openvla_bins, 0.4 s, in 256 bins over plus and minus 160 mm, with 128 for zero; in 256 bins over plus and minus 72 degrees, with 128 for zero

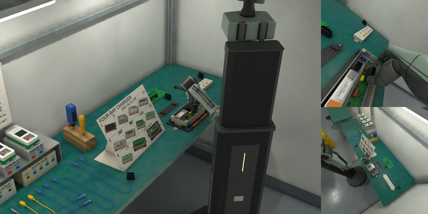R 211 1 2561, 1 83 56, 59 -46 66, 18, tips 24 30 149, 25 80 150, 8 54 76, -14 52 68. Base. Camera 1428, 0 -85 -53

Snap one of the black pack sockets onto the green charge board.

130 131 129 121 130 124 6 128 128 128 128 128 128 128 128 128 128 128 128 128 128 128
